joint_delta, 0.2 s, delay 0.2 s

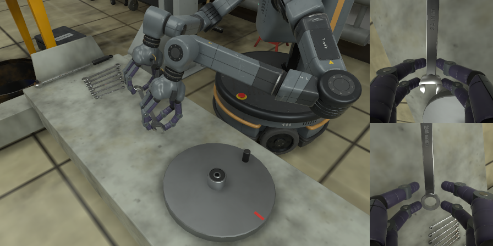R joints 53 -15 -66 77 31 -93 48, 612 301 117, 30 19 -93, 85 38 35, 41, tips 22 -32 175, 22 29 174, -22 28 174, -22 -30 175. L joints -31 64 26 131 53 -85 51, 526 485 109, 33 12 -94, -85 -40 -35, 15, tips 22 16 175, 22 -18 175, -22 -31 175, -22 30 175. Torso joints 85. Camera 397 1176 726, 3 -74 -67, -100 -4 0

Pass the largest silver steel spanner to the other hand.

R501509509524502481500509t500498500i500506501m500507501r500495501 L500496503501502500498485t500478490i500531485m500532488r500469488
